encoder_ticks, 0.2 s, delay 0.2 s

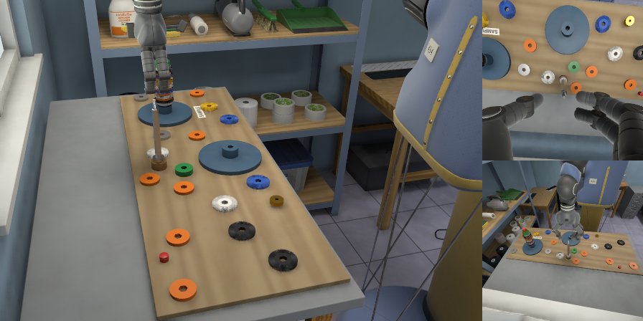R joints 128 21 -127 98 -64 31 62, 801 -108 233, 0 0 -100, -17 98 0, 54, tips 0 -46 173, 15 31 160, -15 31 160. Torso joints 626. Base. Camera 731 975 668, -11 -85 -51, -99 12 2
3501,2293,601,3159,1319,2405,2751,54,0,-46,173,15,31,160,-15,31,160,626,0,0,2048

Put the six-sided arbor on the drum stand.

3501,2292,601,3159,1319,2405,2751,28,0,-29,159,15,21,160,-15,21,160,626,0,0,2048
